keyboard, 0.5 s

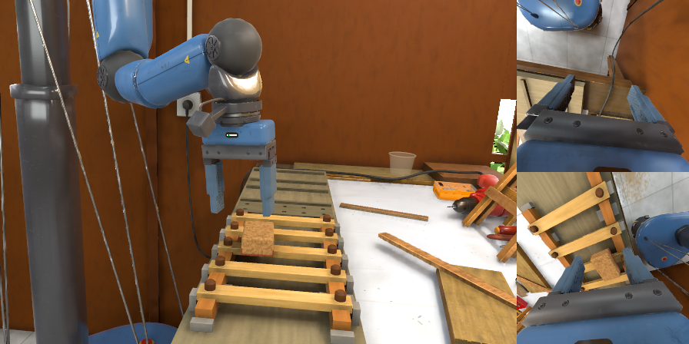R -15 201 622, 8 100 0, -95 8 31, 69. L -63 212 1436, 0 100 -1, 9 1 100, 94. Base. Camera 349, 1 24 97, 100 -4 0

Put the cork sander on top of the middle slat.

R> a12 r12 s25 e7 l2 z25
